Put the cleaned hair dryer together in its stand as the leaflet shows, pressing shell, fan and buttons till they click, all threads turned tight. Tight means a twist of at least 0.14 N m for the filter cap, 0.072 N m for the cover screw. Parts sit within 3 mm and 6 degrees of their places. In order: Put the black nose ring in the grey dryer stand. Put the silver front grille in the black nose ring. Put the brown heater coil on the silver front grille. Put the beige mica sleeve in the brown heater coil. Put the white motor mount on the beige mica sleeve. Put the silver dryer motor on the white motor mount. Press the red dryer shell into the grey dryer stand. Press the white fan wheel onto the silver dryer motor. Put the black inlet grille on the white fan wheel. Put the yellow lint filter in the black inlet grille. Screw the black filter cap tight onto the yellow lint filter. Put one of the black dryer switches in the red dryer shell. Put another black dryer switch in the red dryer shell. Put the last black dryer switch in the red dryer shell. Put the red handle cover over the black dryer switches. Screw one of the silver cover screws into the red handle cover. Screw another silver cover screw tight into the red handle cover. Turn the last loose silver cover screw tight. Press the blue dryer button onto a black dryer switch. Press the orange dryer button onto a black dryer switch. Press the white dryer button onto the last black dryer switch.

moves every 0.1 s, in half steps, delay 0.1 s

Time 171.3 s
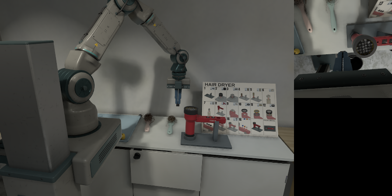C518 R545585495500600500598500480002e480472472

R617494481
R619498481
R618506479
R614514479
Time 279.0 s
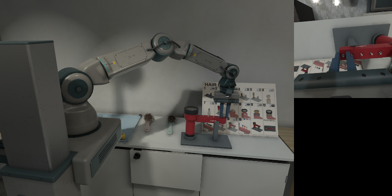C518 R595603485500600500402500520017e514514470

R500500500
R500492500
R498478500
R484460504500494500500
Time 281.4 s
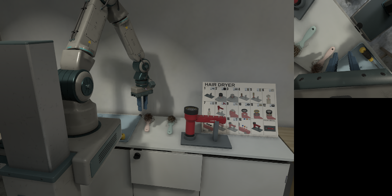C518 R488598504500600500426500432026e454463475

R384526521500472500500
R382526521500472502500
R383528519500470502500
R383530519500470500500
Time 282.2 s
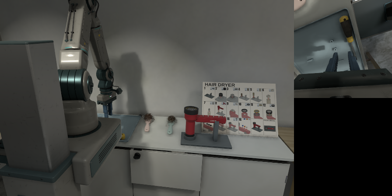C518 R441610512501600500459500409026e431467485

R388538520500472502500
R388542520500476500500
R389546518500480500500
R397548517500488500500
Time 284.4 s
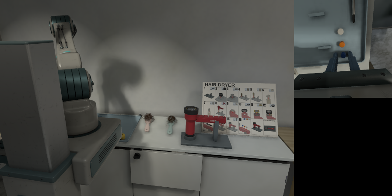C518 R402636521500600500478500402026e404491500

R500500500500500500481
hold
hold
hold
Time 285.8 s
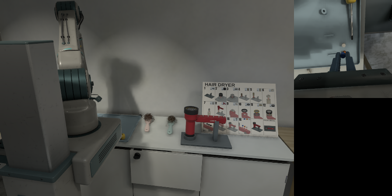C518 R421618517500600501478501402013e419475492

R610454480e579460470
R612458480e577464468
R612462480e576470466
R613464482e572474465
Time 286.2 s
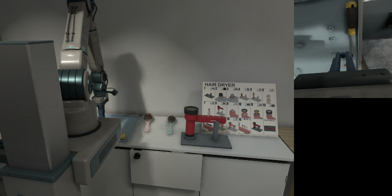C518 R443610513499600501478500402013e436467485

R614464479e568476463
R616466479e564480464
R616468479e562484464
R615470481e558488464
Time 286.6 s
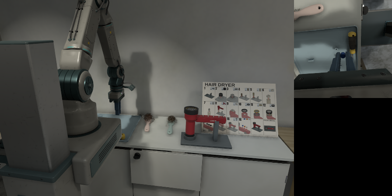C518 R466603509499600500478500402013e449463477

R615470481500500498500e554492467
R617472481e551496469
R616472479e551500471
R616474479
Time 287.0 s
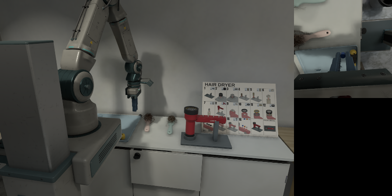C518 R490597505500600500478500402013e460462471

R616476479
R617478481
R619478481
R618480479
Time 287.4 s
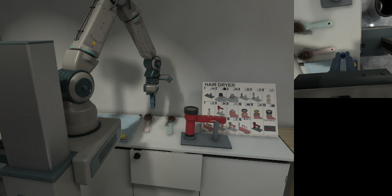C518 R513592501500600500478500402013e470464467

R618482479
R619484481
R619486481
R618488479
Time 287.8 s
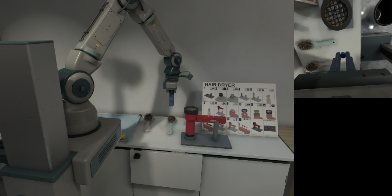C518 R537589497499600500478500402013e482469465

R618492479
R618496479
R616504479
R612512480
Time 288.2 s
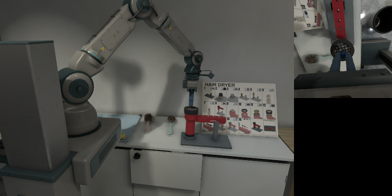C518 R561588492499600500478500402013e494479464

R595522484
R571530489
R542534495
R520532497
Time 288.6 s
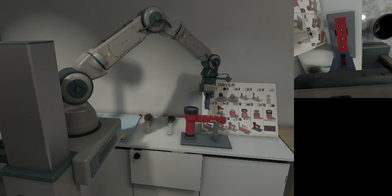C518 R576593490499600500478500402013e505490464

R506520499
Re505502495
hold
hold
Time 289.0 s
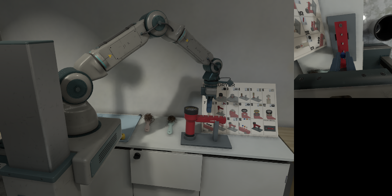C518 R577596490500600500478500402013e506492463

hold
R500502500
R498506498
R498510496
R498512498
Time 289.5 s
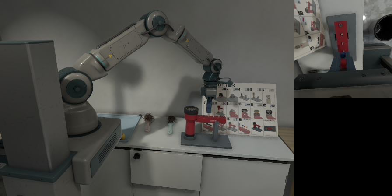C518 R577597489500600500478500402013e506492463

R500512498
R500512500
R500512500
R500512500
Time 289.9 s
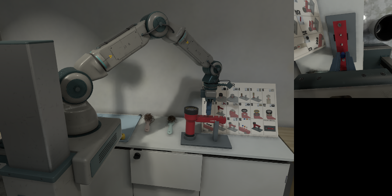C518 R577600489500600500478500402013e507493464

R500512500
R500512500
R500512500
R500512500
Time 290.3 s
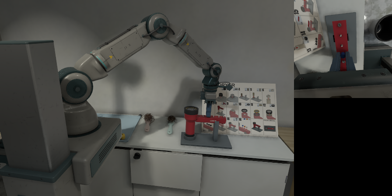C518 R577601489500600500478500402013e508494464

hold
hold
R500504500
R500500500
R500498500
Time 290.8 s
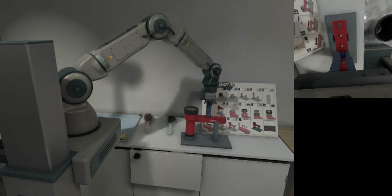C518 R577602489500600500478500402013e508494464

R500498500500500500510
R500498500500500500509
hold
hold
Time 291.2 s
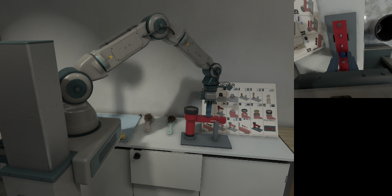C518 R577601489500600500478500402022e507494464

R500498500
R500486500
R496468501
R484444502
R469432506
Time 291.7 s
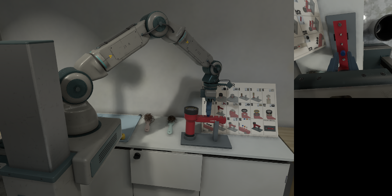C518 R576596489500600500478500402022e505490463

R437434512
R408448518
R388470520
R382488521
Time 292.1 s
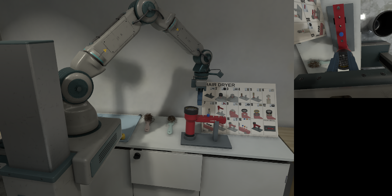C518 R560585493500600501478501402022e493476463

R380502521
R380510521498500500504
R379516519
R381522519
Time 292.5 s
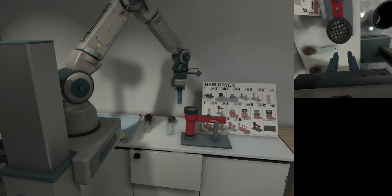C518 R535586497500600500478500402026e479467465

R384524521
R384526521
R384530521
R384532521
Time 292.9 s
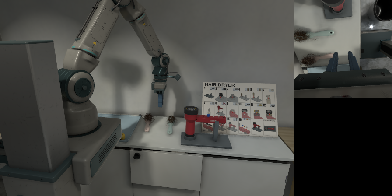C518 R512592501501600500478500402026e469463468

R384534521e464496517
R386534521e464500521
R386536521e459504527
R386538521500498502500e454508536
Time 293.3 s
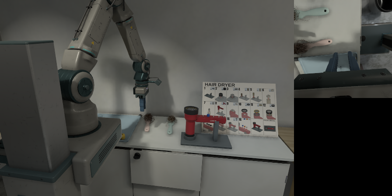C518 R489599505501600500478500403026e460463472

R384540521e453512540
R385538519
R385540519
R388540520
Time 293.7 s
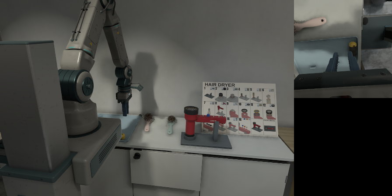C518 R465607509500600500479500402026e450466481

R388542520
R387542518
R387544518
R388544520
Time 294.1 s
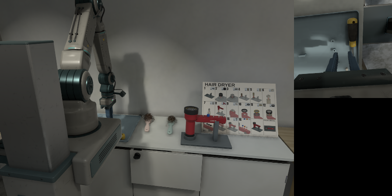C518 R443616513500600500479500402026e436472490

R388544520
R390542520
R399540517
R411534515
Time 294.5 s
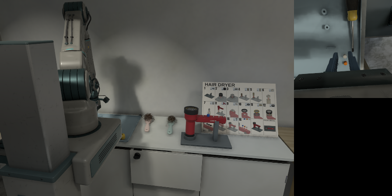C518 R421624517500600499479500402026e418480496

R431526513
R451518508
R474510503
hold
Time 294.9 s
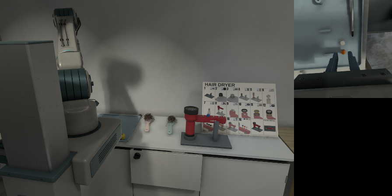C518 R410629519500600500479500402026e409484497

hold
hold
hold
R500516500
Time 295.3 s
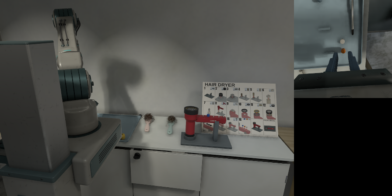C518 R410629519500600500479500402026e409484497

R500534500
R502538500
R502528500
R500516500
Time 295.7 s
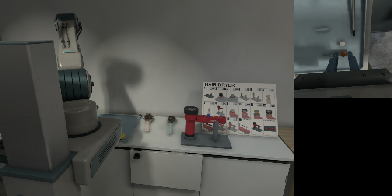C518 R410635519500600500479500402026e410489501

hold
hold
hold
R502500500500500502481
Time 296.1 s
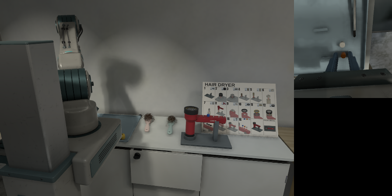C518 R410636519500600500479500402026e410490502

hold
R502500500500500500500
R500500500
hold
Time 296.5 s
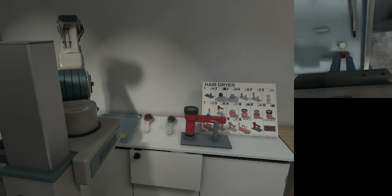C518 R410636519500600500479500402013e411490502

hold
R500484500
R504468499
R522450495
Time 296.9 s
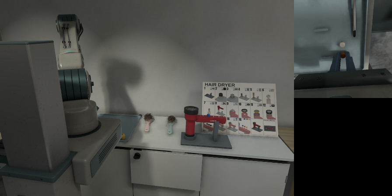C518 R410633519500600500479500402013e411488500

R545442492
R573438487
R593440484
R602446481
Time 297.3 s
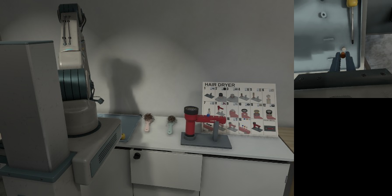C518 R423621517500600500479500402013e421477494

R608450480
R610456480
R613458482e578466464
R612460480e574470462
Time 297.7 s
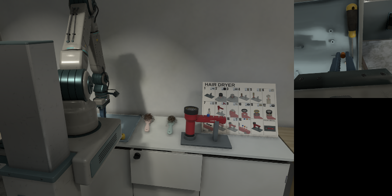C518 R445612513499600500479500402013e437469487

R612462480500500498500e569474459
R612466480e563480460
R615466481e558484462
R615468481
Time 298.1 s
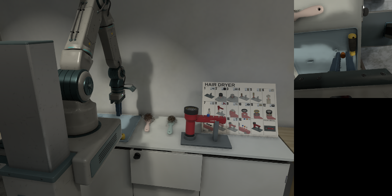C518 R468604509500600500479500402013e451464478

R615468481
R614470479
R616472479
R616474479
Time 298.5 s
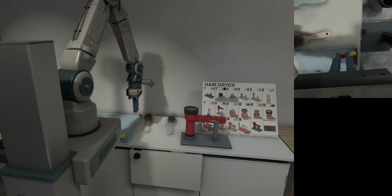C518 R491598505500600500479500402013e461463472

R617474481
R616474479
R616476479
R616478479
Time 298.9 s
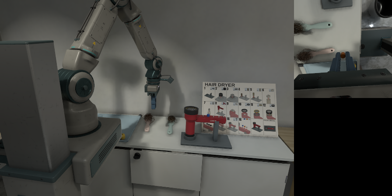C518 R514593500500600500479500402013e471464468

R617480481
R616482479
R618484479
R618486479e561534486
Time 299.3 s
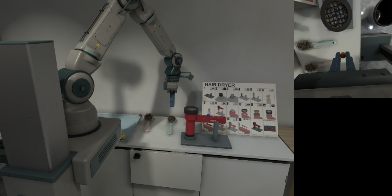C518 R538589496499600500479500402013e482469466

R618488479
R618492479
R619496481
R617504481
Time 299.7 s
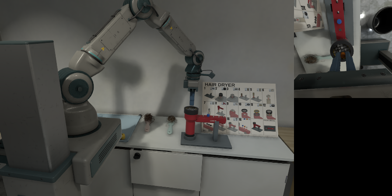C518 R562587492499600500479499402013e495479464

R612510480
R592522482
R569532487
R542536495
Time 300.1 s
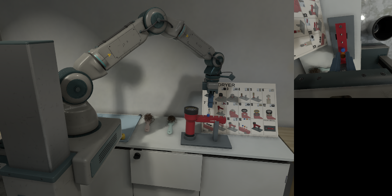C518 R581591489499600500479499402013e507493463

R520530497
R506518499
hold
hold
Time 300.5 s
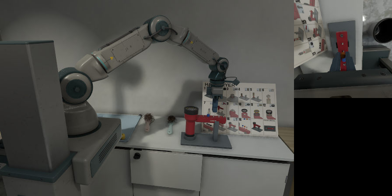C518 R584595488500600500479500402013e509496463

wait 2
R498504500
R498508500
R496512501
R498512500
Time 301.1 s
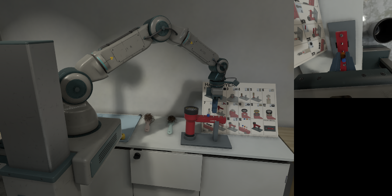C518 R583597488500600500479500402013e510497463

R498512500
R500512500
R500512500
R500512500
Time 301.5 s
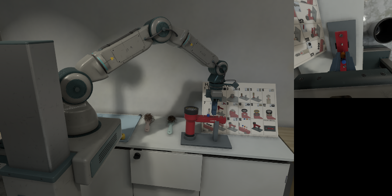C518 R583599488500600500479500402013e510498463

R500512500
R500512500
R500512500
R500512500
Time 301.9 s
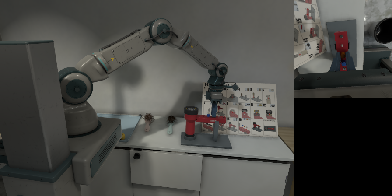C518 R583601488500600500479500402013e511499463

R500512500
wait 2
R500504500
R500500500
R500498500
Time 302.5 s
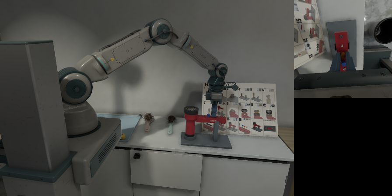C518 R583602488500600500479500402013e511499463

R500498500500500500510
R500498500500500498509
R500498500
R498484500
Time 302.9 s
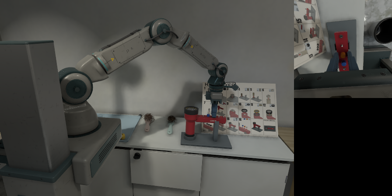C518 R583601488500600500479500402022e510499464

R494468501
R480450505
R459444507
R427448513
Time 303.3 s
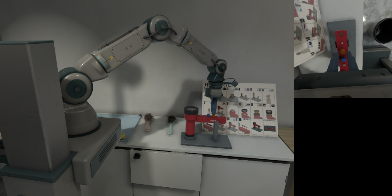C518 R581594489501600500479500402022e506491463

R401460517
R386476521500500502500
R382488521
R381500519
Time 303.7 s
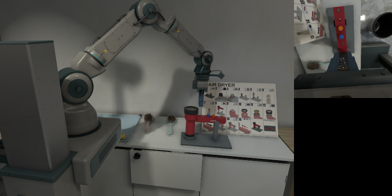C518 R561587492500600500479500402022e492476464

R382504521500500500504
R382510521e442460501
R382512521e446466503
R381516519498500502500
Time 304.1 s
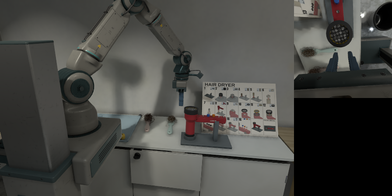C518 R537588496501600500479501402026e480468465

R382516521
R382520521
R384522521
R384524521
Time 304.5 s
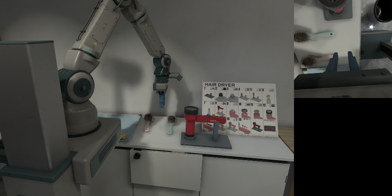C518 R513592500500600500479500402026e469463468

R384526521
R384528521
R386528521
R386530521
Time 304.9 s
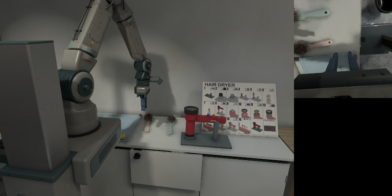C518 R490597505500600500479500402026e459462473

R385532519
R385534519
R385536519
R388538520
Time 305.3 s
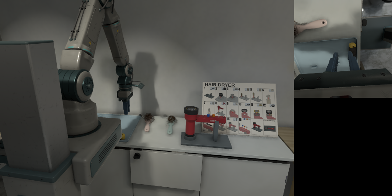C518 R467604509501600500479500402026e447465480

R390540520
R390542520
R390544520
R391548518
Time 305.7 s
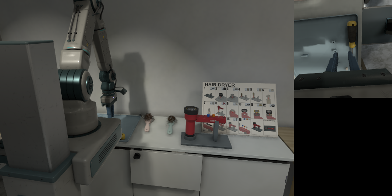C518 R444612513501600499479500402026e433470489

R395552517
R407552516
R421550514
R443542511
